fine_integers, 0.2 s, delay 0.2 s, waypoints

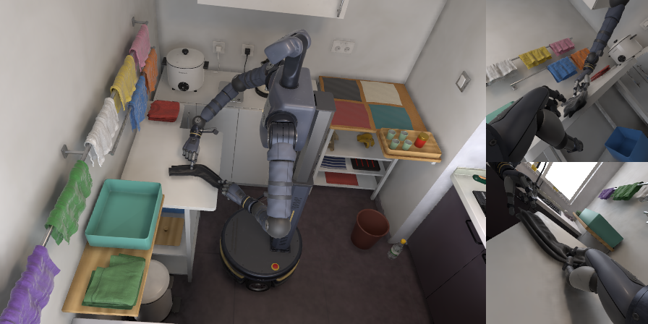R 453 -57 -13, 6 37 -93, 14 91 38, 0, tips 32 78 94, 28 110 121, 5 40 64, -10 38 59, -22 37 55. L 267 116 5, 62 -44 -64, -53 37 -76, 59, tips 15 4 124, 15 -97 126, 6 -44 74, -10 -40 66, -22 -39 60. Base. Camera 257 1202 1370, -4 -69 -73, -99 -4 9
45299,-5693,-1253,2329,30389,5989,0,3229,7813,9443,2837,10964,12073,530,3980,6400,-969,3750,5891,-2170,3729,5502,26712,11614,468,-11764,22570,-10518,5899,1473,352,12448,1522,-9698,12562,622,-4395,7369,-996,-4029,6627,-2171,-3937,5970,0,0,0

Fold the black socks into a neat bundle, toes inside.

44367,-4969,-1410,2455,30476,5955,0,3220,7807,9440,2936,10756,12277,533,3982,6390,-972,3753,5883,-2183,3696,5513,26718,11596,500,-11786,22604,-10474,5916,1478,349,12450,1519,-9741,12563,621,-4396,7379,-1008,-3967,6591,-2150,-3947,5969,-1,0,1
